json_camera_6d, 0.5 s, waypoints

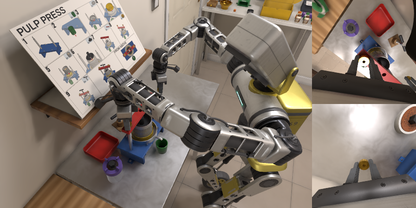R 21 -82 1203, 1 71 71, 20 69 -69, 28. L -108 74 843, 1 70 71, -6 -71 70, 29. Base. Camera 894, -1 -71 -71
{"right": {"position": [0.021, -0.082, 1.203], "rotation": [0.980, -0.144, 0.135, 0.197, 0.694, -0.693], "gripper": 0.028}, "left": {"position": [-0.108, 0.074, 0.843], "rotation": [-0.998, 0.052, -0.039, -0.065, -0.708, 0.703], "gripper": 0.029}, "base": [0.000, 0.000, 0.000]}

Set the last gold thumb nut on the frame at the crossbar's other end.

{"right": {"position": [0.038, -0.085, 1.118], "rotation": [0.679, -0.525, 0.513, 0.735, 0.479, -0.481], "gripper": 0.018}, "left": {"position": [-0.108, 0.074, 0.843], "rotation": [-0.998, 0.047, -0.035, -0.058, -0.706, 0.706], "gripper": 0.018}, "base": [0.000, 0.000, 0.001]}
